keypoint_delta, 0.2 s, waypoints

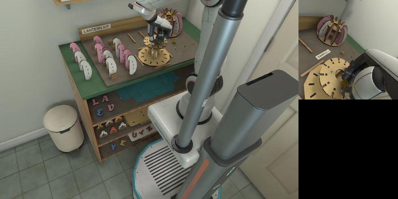R 85 691 1050, -2 100 1, 74 1 67, 14, tips 21 47 176, 34 84 178, 9 82 177, -14 57 89, -30 56 81. Base. Camera 1699, 5 75 65, 100 -7 0

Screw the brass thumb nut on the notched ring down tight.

R498501501508500516497499481t501510497i498493498m500498499r500500497l501501497 B500500500
